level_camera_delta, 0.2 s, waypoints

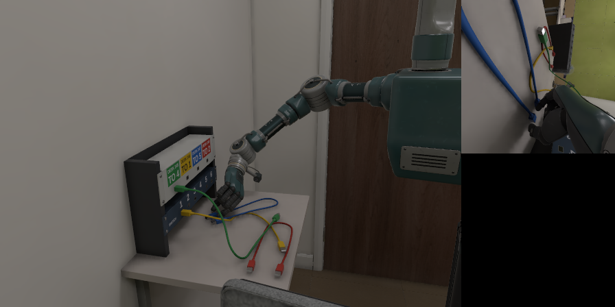R -61 483 974, -70 64 -30, 40 1 -92, 17, tips 15 24 124, 15 69 125, 6 44 74, -10 40 66, -22 39 60. Base. Camera 503, -1 30 95, 100 4 0

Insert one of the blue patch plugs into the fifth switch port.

R499504498500500501499t500500500i500500500m500500500r500500499l500500500 B500500500
